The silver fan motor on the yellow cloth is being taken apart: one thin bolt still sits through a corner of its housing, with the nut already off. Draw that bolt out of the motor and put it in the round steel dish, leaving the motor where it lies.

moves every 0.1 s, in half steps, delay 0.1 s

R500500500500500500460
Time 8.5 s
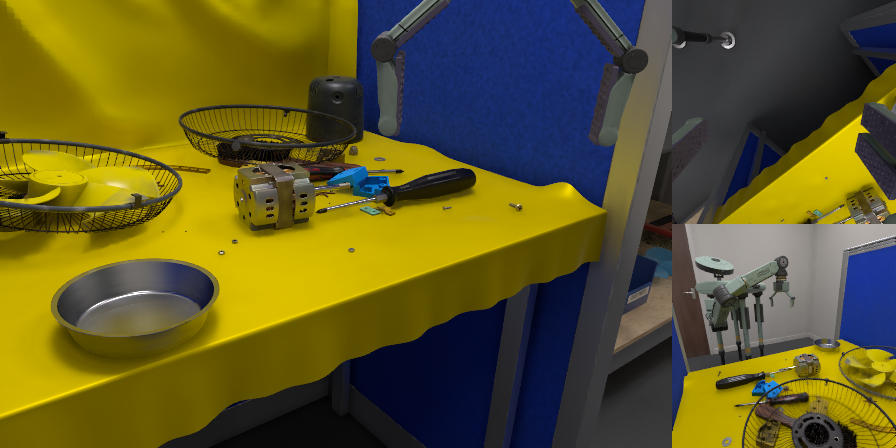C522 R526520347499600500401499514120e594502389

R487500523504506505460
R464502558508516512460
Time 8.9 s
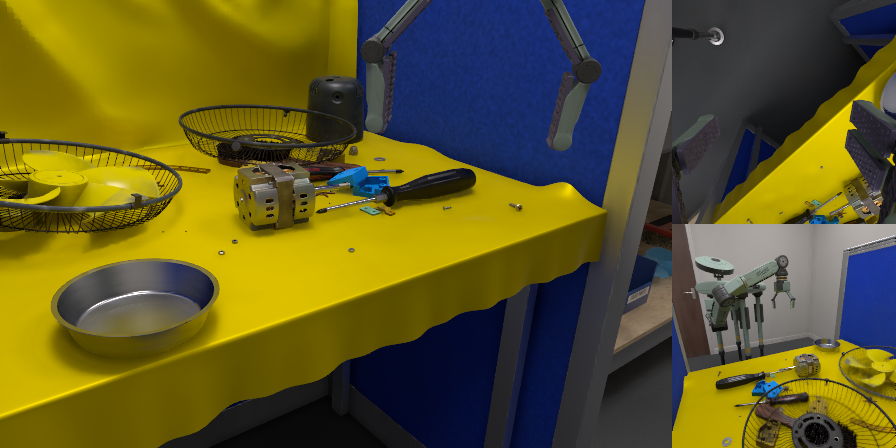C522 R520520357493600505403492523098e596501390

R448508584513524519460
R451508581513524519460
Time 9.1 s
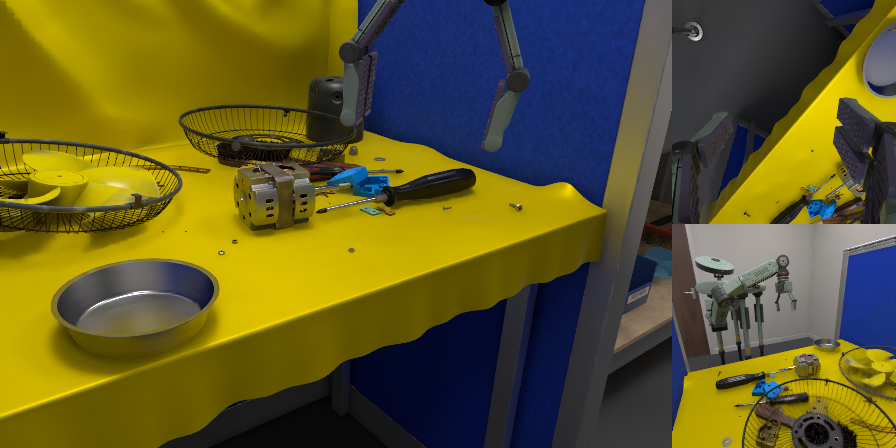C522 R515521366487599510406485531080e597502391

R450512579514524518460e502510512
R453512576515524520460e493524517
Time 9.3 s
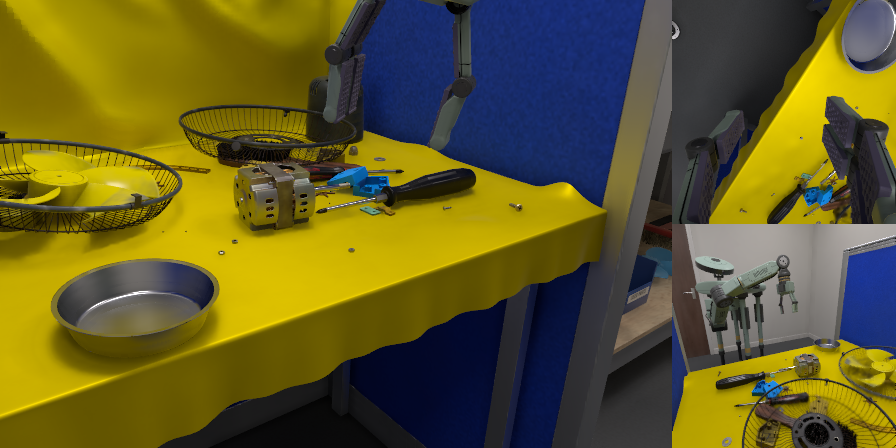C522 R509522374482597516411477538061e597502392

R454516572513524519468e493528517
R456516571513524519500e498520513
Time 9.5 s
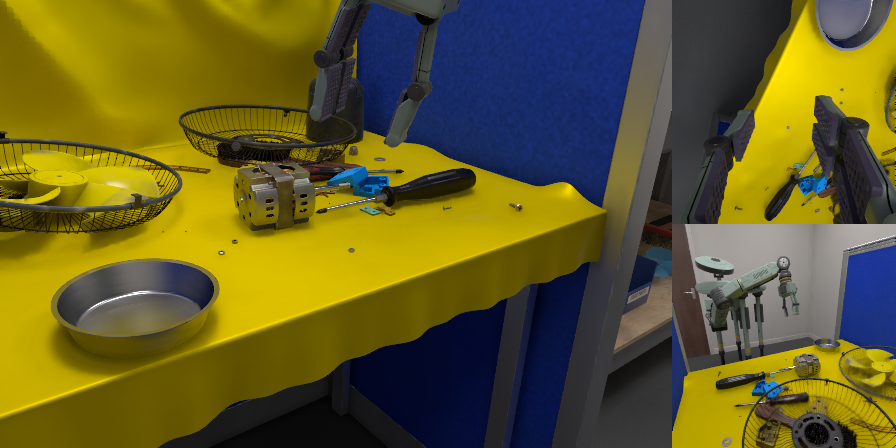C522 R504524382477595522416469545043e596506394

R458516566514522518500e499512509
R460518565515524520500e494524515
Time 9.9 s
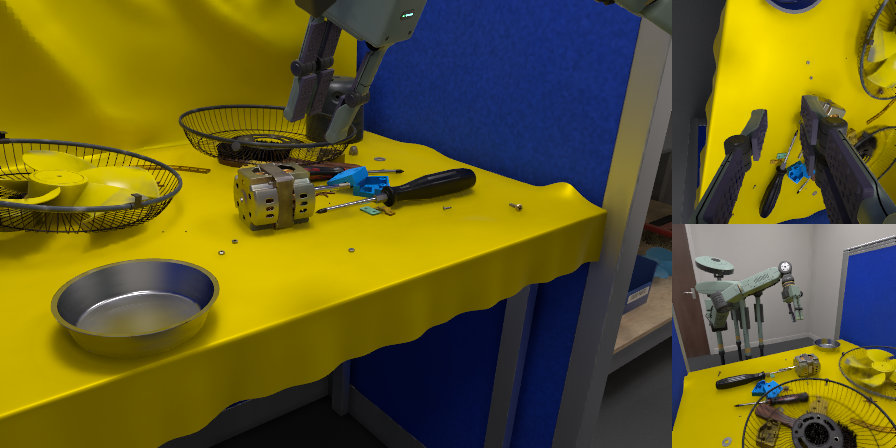C522 R496528396470589535430455555029e594510396

R465522555514522518500
R467522555515522520500
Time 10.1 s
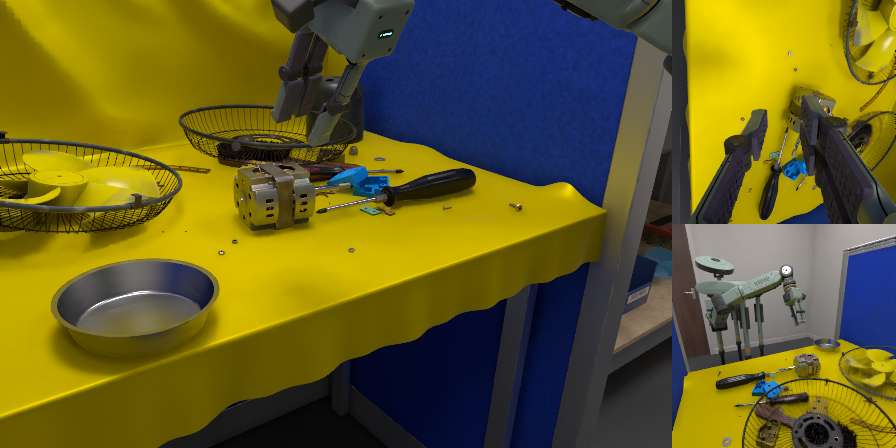C522 R493530402468585542438447558029e594512397

R469524552513524519500e492524507
R471524552513524519500e484536507
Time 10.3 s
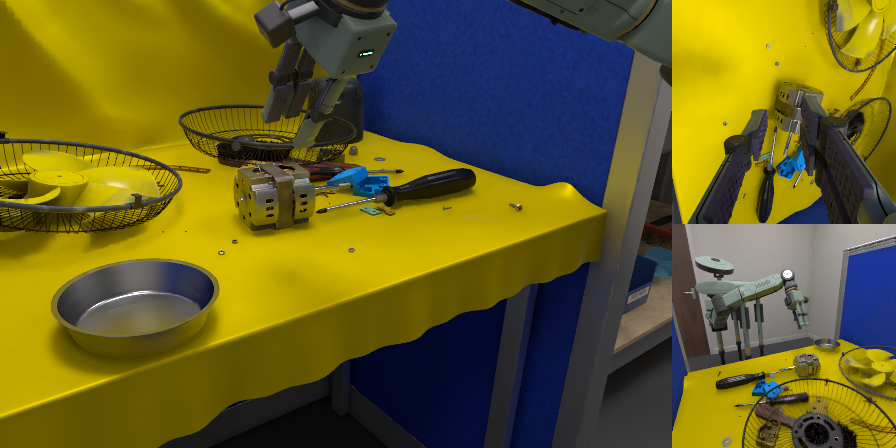C522 R489532408466580549447441561029e593514398

R469524548514524518500e485536505
R473524547514524518500e490522501
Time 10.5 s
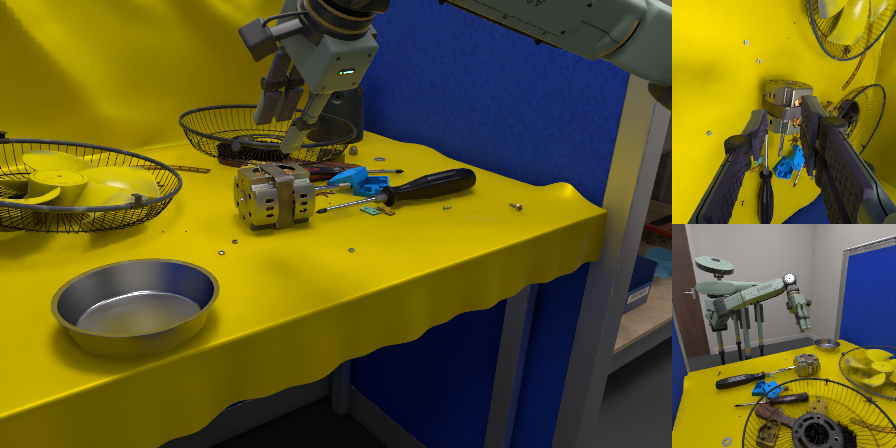C522 R486535413466576556456435562029e591518398

R476526542511518513500e489518499
R478532541
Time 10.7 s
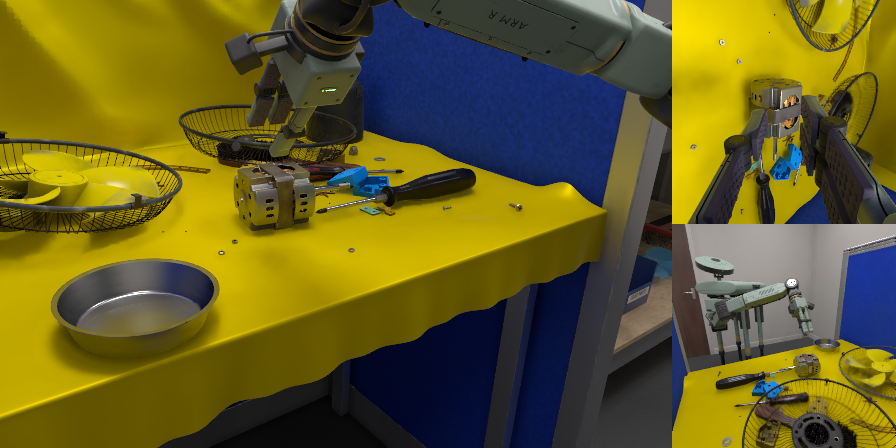C522 R484538418466571561465430562029e589520398

R480538536
R481542533501500502500
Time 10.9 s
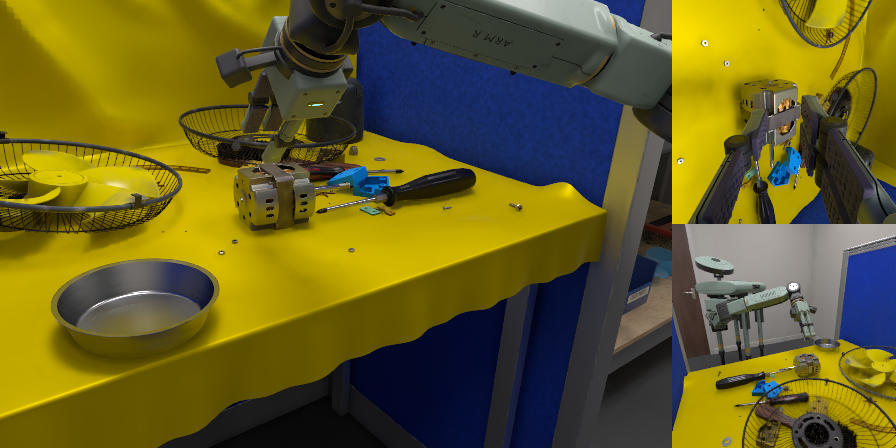C522 R481542422467571562465430562029e588522398

R486530521
R495516510
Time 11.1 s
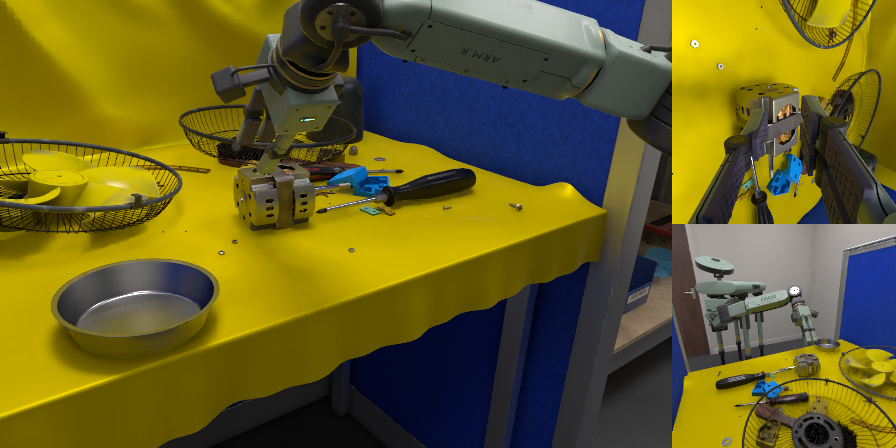C522 R480545425466571562466429562029e587524399

hold
hold
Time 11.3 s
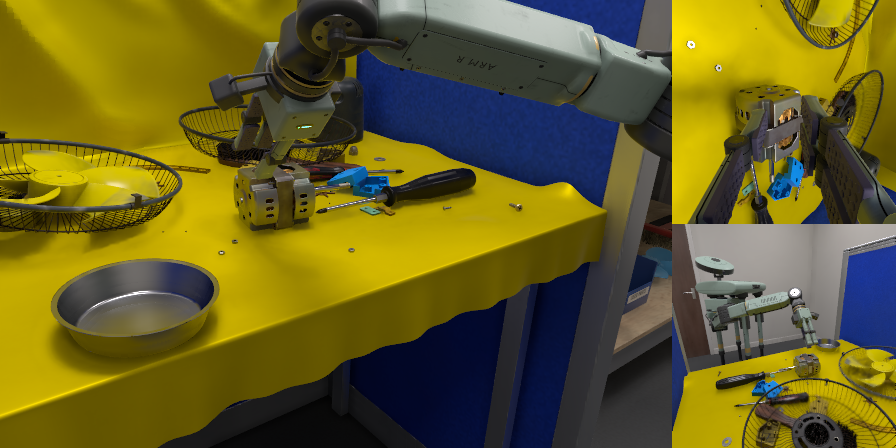C522 R480546425466571562466429562029e588524399

R499500503
R495508510
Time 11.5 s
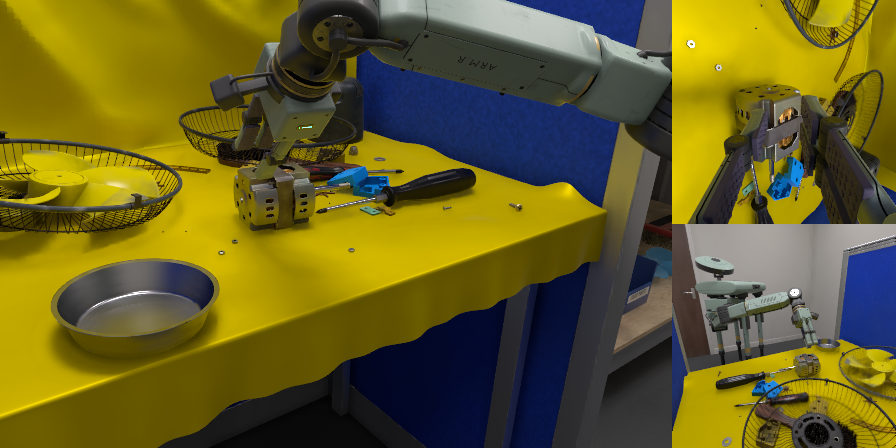C522 R480546425466571562466429562029e588524399

R492518520
R492520521
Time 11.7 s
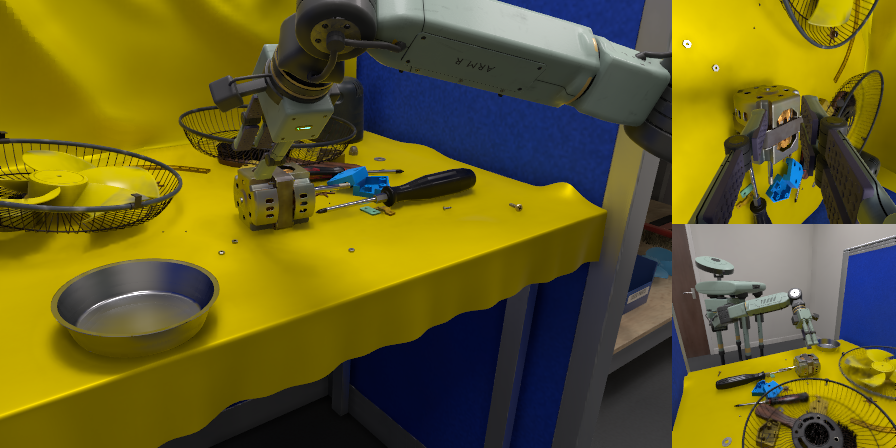C522 R479548427466571562466429562029e587525399

R494516519
R496512514
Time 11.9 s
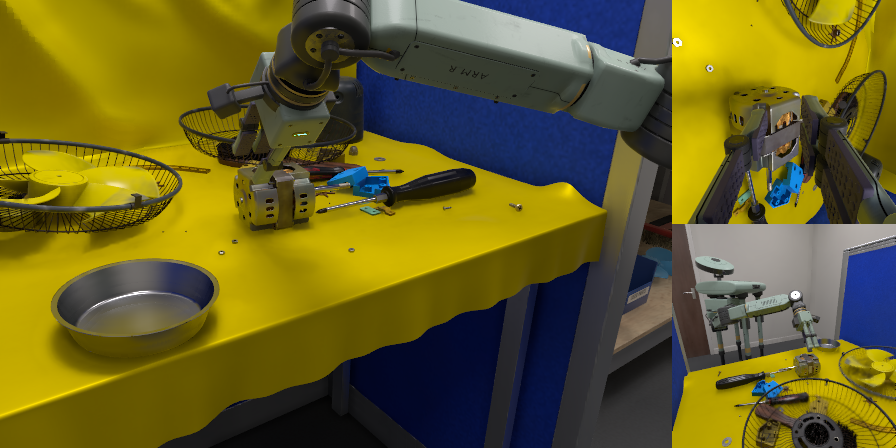C522 R478549429466571562466429562029e587526399

R499510511
R505506509
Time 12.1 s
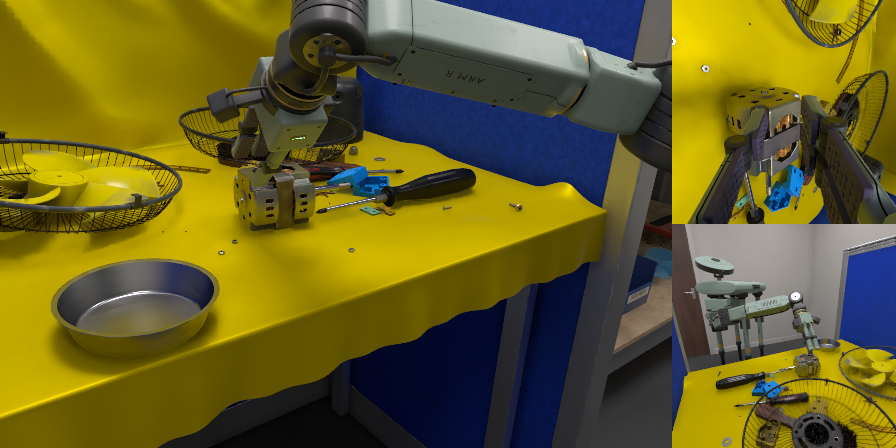C522 R478550430466571562466429562029e587527399

R511502507
R512500505
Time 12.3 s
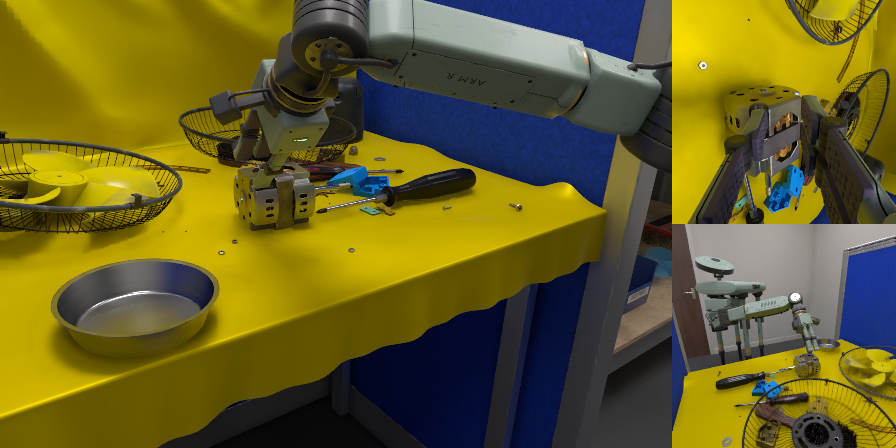C522 R479551431466571562466429562029e588527400

R510498505
hold
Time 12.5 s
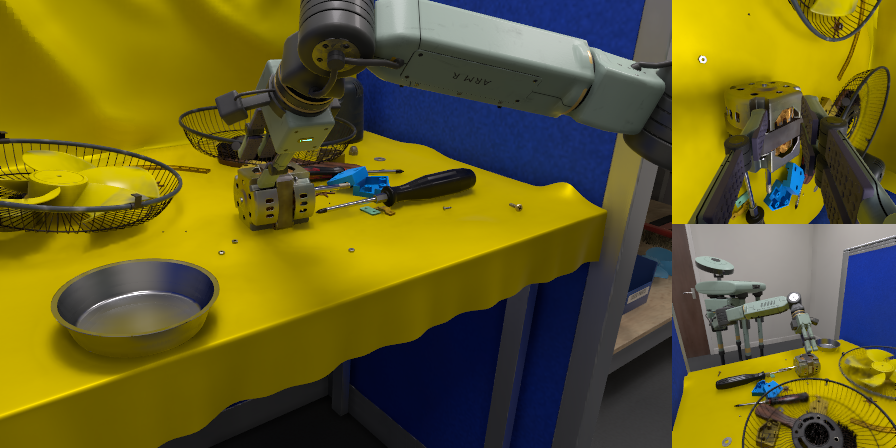C522 R480551432466571562466429562029e589527401

R502498499
R503490491
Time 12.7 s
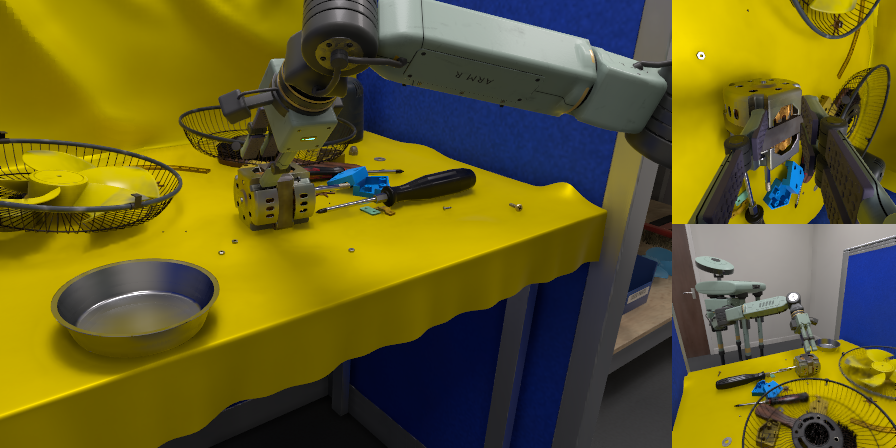C522 R480551432466571562466429562029e589527402

R507482483498502501483
R512486486494510508500
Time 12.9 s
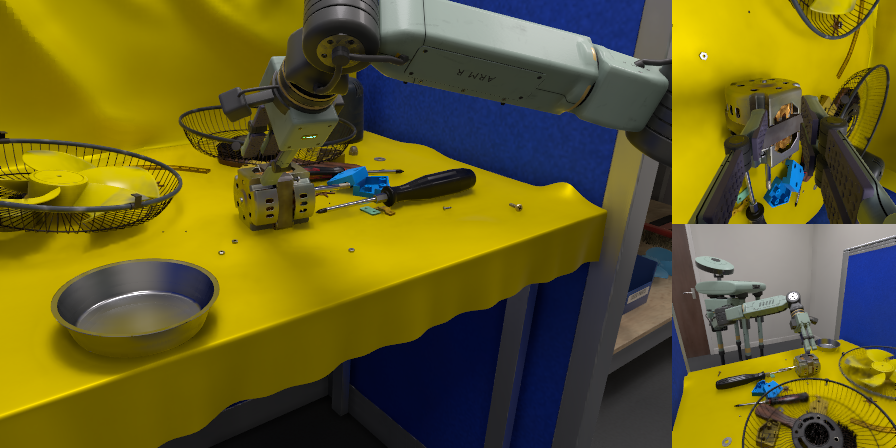C522 R481549430466571562466429562029e590526401

R519498494490520516500
R526506502489524518500
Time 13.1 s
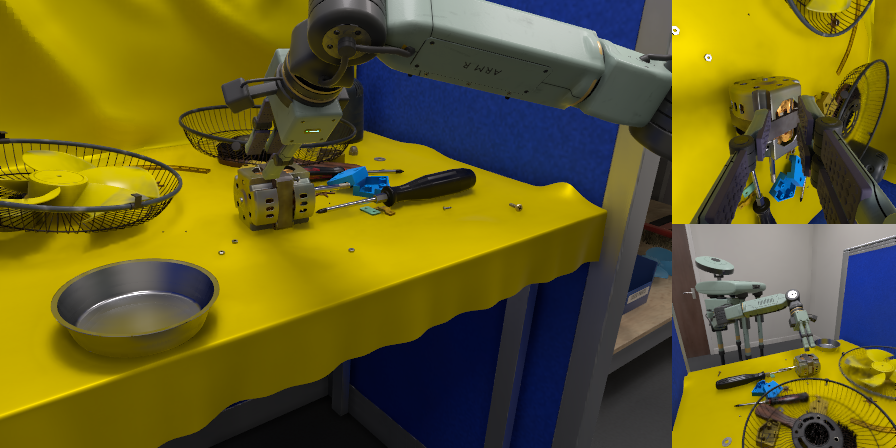C522 R483548429466571562475430567016e591526403

R529506505487524519500
R531506505487524519500
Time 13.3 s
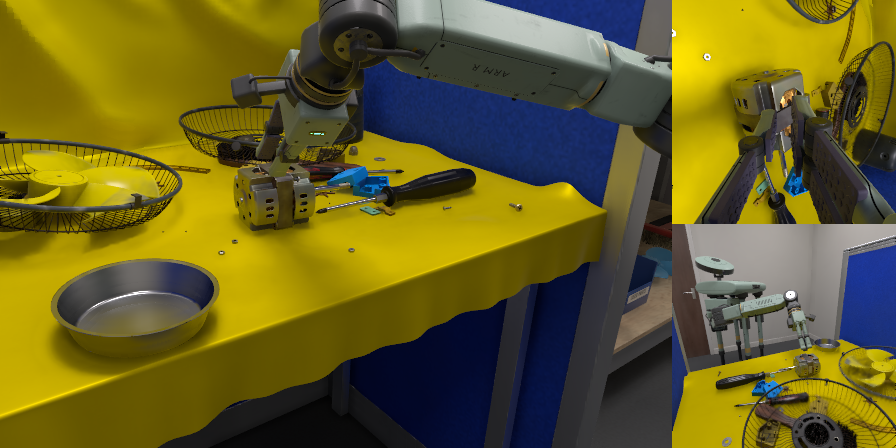C522 R486549430466571562486431571012e594526405

R531508505487524519500
R529508505487524519500
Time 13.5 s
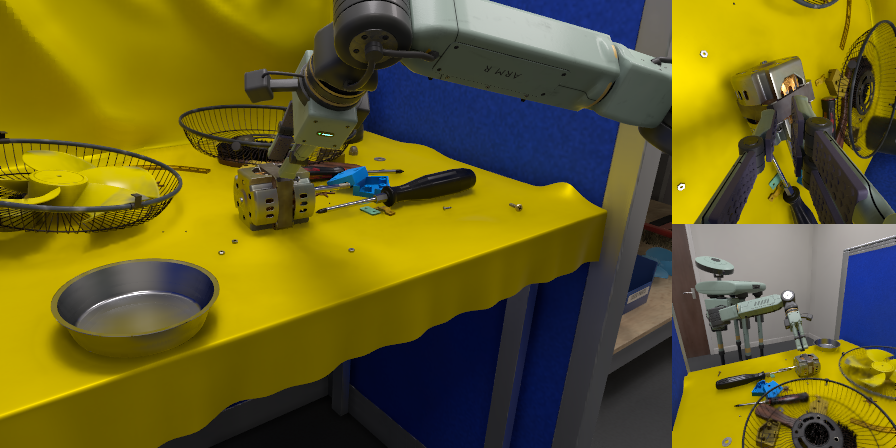C522 R489549430467572561497434575012e596527407

R526508508485524519500
R519510506487524517500
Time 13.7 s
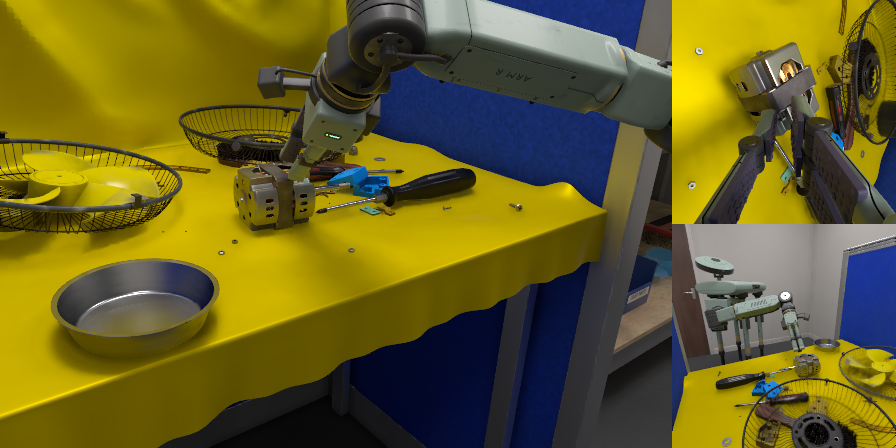C522 R492550431467572561508438578012e599528410

R515510506487524517500
R506508506488520516500
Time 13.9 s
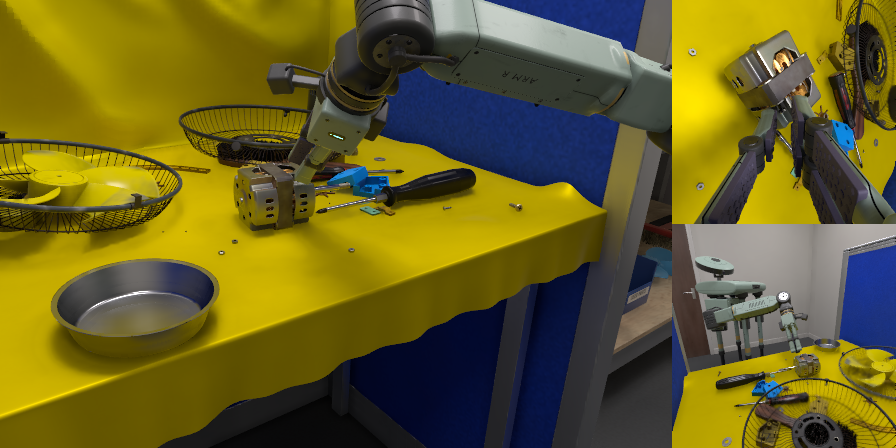C522 R494551431467573560519443580012e600529411

R502508508490518516500
R499510504492518513500
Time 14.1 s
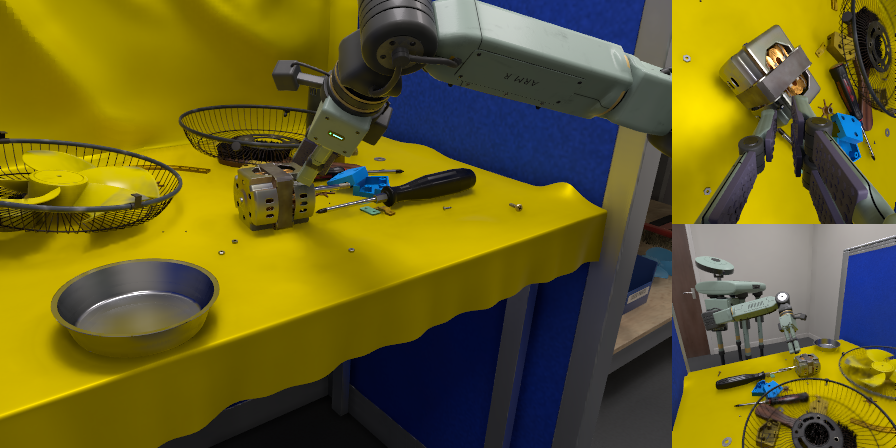C522 R494552432467573559528447580012e600530411

R499508504494516513500
R499504503496510508500
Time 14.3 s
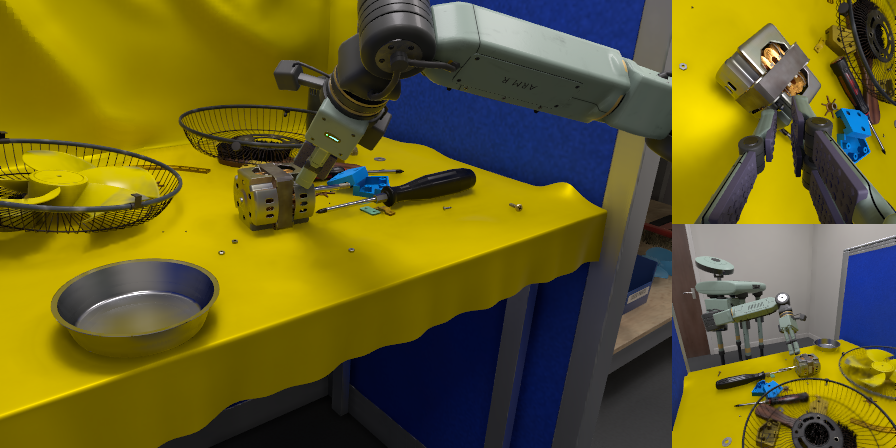C522 R494553433467573560535451580012e600531412

hold
hold
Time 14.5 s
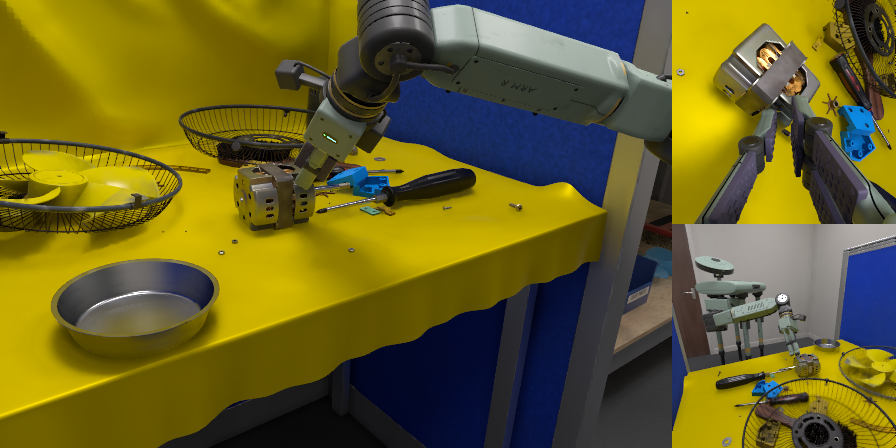C522 R494553433467573560537452579012e600531411

hold
R498504501
R497506503500498500500
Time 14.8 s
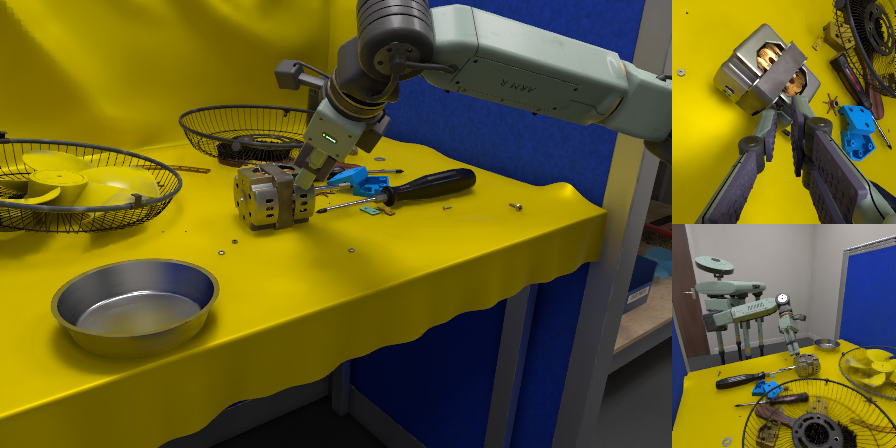C522 R494553433467573560537452579012e600531411

R497506505
hold
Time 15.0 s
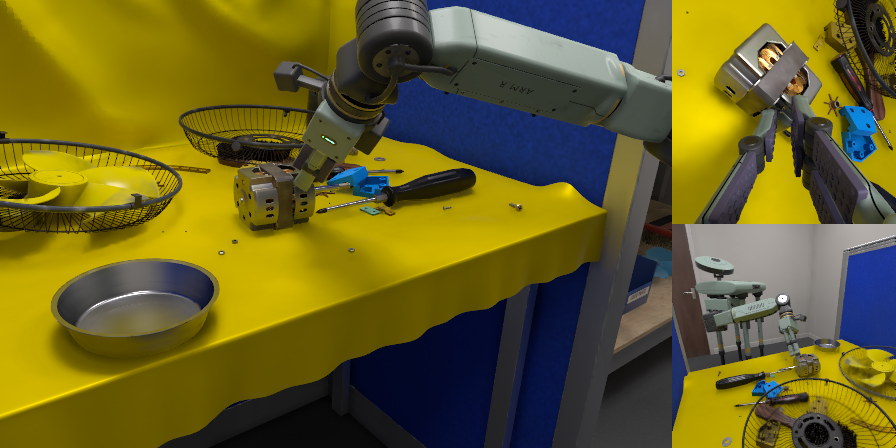C522 R493554433467573559537452580012e600532412

R501500502
R501500504501500502500
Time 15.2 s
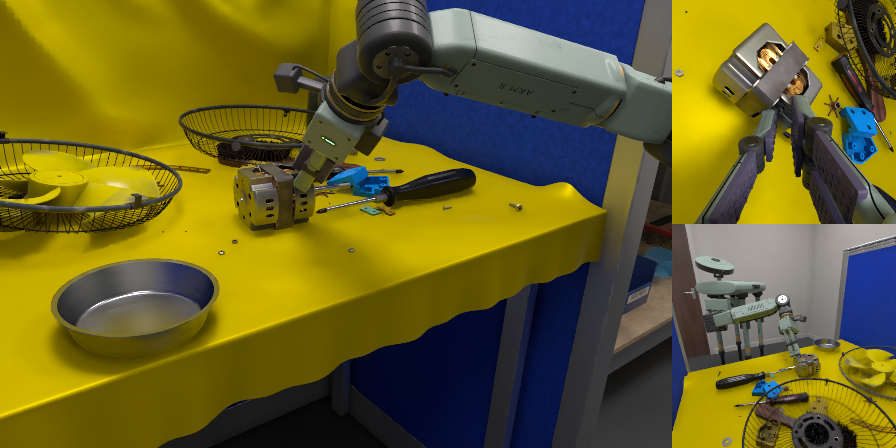C522 R493554433467573559536452580012e600532412

R503502503497510509500
R505502503490520516500
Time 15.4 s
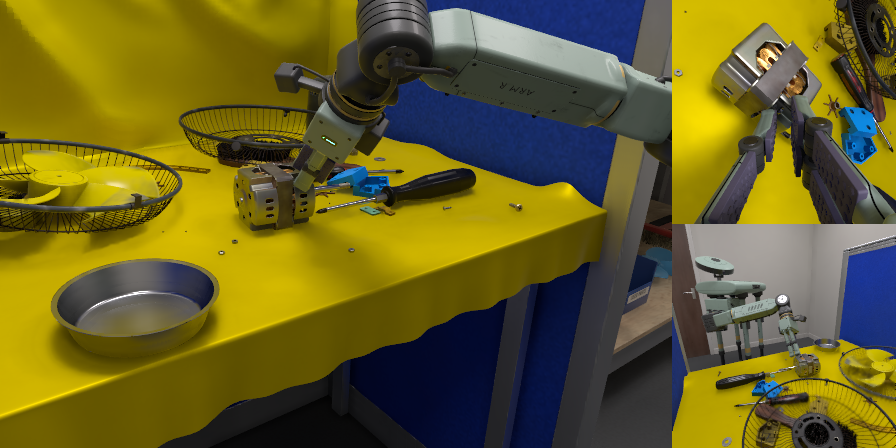C522 R494554434467573560538452579012e600532412

R504502501488524521500
R504502501488526523500
